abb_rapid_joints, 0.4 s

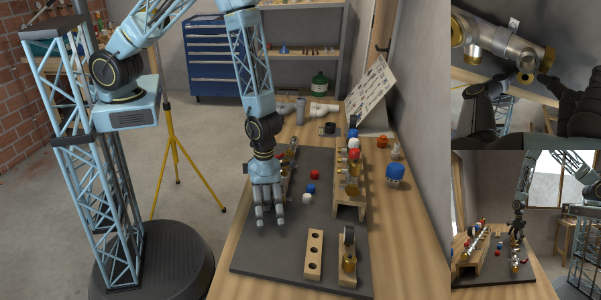R joints 30 47 -7 120 22 14 37, 491 -322 41, 0 0 -100, -7 -100 0, 45, tips 0 -35 176, 30 124 157, 0 33 178, -30 119 162. Torso joints 585. Base. Camera 303 -1137 733, 8 86 -51, 99 -13 -7
MoveAbsJ [30.4,46.8,-7.4,120.3,22.3,14.4,36.8], vmax, fine, tool0;
g_MoveTo 45.1;
Set_thumb [0.0,-35.4,175.8];
Set_index [30.3,124.2,157.2];
Set_middle [0.0,33.0,177.8];
Set_ring [-30.3,119.2,161.9];
Set_torso [584.6];
Set_base [0.0,0.0,0.0];

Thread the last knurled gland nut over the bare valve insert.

MoveAbsJ [30.2,46.8,-7.6,120.4,22.3,14.3,36.9], vmax, fine, tool0;
g_MoveTo 36.2;
Set_thumb [0.0,-30.5,175.7];
Set_index [30.3,123.7,157.6];
Set_middle [0.0,28.9,177.7];
Set_ring [-30.3,125.2,156.9];
Set_base [0.1,0.0,0.0];
